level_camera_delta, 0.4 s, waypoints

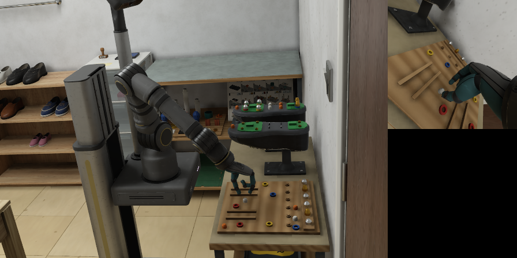R 81 741 1255, 0 100 0, 100 0 -8, 12, tips 13 22 105, 13 56 105, 5 36 62. Base. Camera 790, -4 38 92, 99 11 0

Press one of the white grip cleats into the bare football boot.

R500525499500500500499t500500499i500500500m500500500 B500500500
